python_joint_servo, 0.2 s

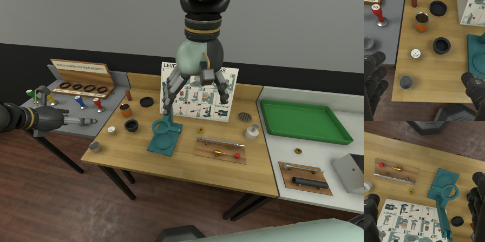R joints 152 22 -112 113 -71 53 89, 403 -77 410, 0 0 -100, 0 100 0, 126, tips 0 -75 145, 23 74 147, 0 74 147, -23 74 147. L joints 32 78 -15 127 -70 -12 -160, 544 332 247, 63 -25 -73, -32 -95 5, 107, tips 0 63 145, 23 -61 147, 0 -61 147, -23 -61 147. Torso joints 778. Base. Camera 131 -7 643, 67 -9 -74, -13 -99 0
right.servo_j([2.651, 0.385, -1.959, 1.969, -1.232, 0.932, 1.547])
right.gripper.move(0.126)
right.move_thumb(0.000, -0.075, 0.145)
right.move_index(0.023, 0.074, 0.147)
right.move_middle(0.000, 0.074, 0.147)
right.move_ring(-0.023, 0.074, 0.147)
left.servo_j([0.556, 1.356, -0.256, 2.210, -1.215, -0.203, -2.795])
left.gripper.move(0.107)
left.move_thumb(0.000, 0.063, 0.145)
left.move_index(0.023, -0.061, 0.147)
left.move_middle(0.000, -0.061, 0.147)
left.move_ring(-0.023, -0.061, 0.147)
torso.move(0.778)
base.move(0.000, 0.000, 0.000)

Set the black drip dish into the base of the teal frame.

right.servo_j([2.653, 0.385, -1.961, 1.965, -1.234, 0.935, 1.543])
left.servo_j([0.709, 1.193, -0.414, 2.137, -1.197, -0.373, -2.880])
left.gripper.move(0.108)
left.move_thumb(0.000, 0.064, 0.145)
left.move_index(0.023, -0.062, 0.147)
left.move_middle(0.000, -0.062, 0.147)
left.move_ring(-0.023, -0.062, 0.147)
torso.move(0.776)
